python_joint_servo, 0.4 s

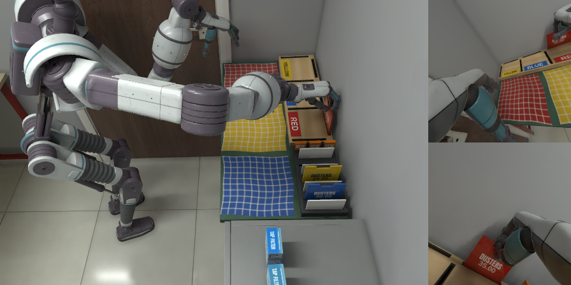R joints -46 127 45 97 10 -58 117, 899 -456 122, 49 -24 -83, 75 -36 55, 2, tips 22 45 153, 30 67 155, 6 67 155. L joints 55 -23 -16 122 -28 -115 1, 654 -28 202, 0 0 -100, -100 0 0, 119, tips 21 14 152, 30 -130 154, 6 -130 154. Torso joints 423. Base. Camera 192 -1179 1125, 20 59 -78, 91 -41 -8
right.servo_j([-0.803, 2.212, 0.784, 1.689, 0.179, -1.011, 2.048])
right.gripper.move(0.002)
right.move_thumb(0.022, 0.045, 0.153)
right.move_index(0.030, 0.067, 0.155)
right.move_middle(0.006, 0.067, 0.155)
left.servo_j([0.965, -0.404, -0.280, 2.123, -0.482, -2.006, 0.012])
left.gripper.move(0.119)
left.move_thumb(0.021, 0.014, 0.152)
left.move_index(0.030, -0.130, 0.154)
left.move_middle(0.006, -0.130, 0.154)
torso.move(0.423)
base.move(0.000, 0.000, 0.000)

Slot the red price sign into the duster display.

right.servo_j([-0.812, 2.215, 0.786, 1.685, 0.162, -1.016, 2.060])
right.gripper.move(0.000)
right.move_thumb(0.024, 0.057, 0.150)
right.move_index(0.029, 0.055, 0.151)
right.move_middle(0.006, 0.063, 0.152)
